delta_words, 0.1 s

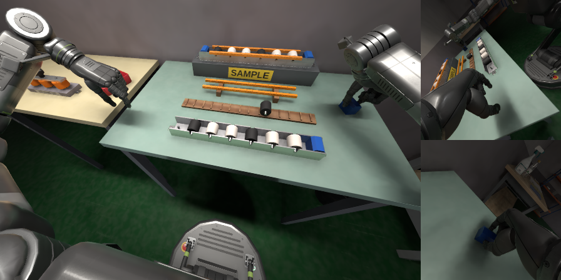R 492 354 393, 7 100 1, 100 -7 5, 14, tips 16 26 124, 15 65 126, 6 44 70, -10 40 62, -21 40 56. L -309 295 360, 9 100 -3, -97 10 23, 28, tips 15 -17 124, 15 -77 126, 6 -43 74, -10 -40 66, -21 -39 59. Base. Camera 387, -4 82 57, 100 4 0

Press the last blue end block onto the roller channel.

R down 2 tipaway 0 close 14t502530489i506468486m500500497r500500498l500501499 L right 0t500500500i500500500m500500500l501500501 B500500500
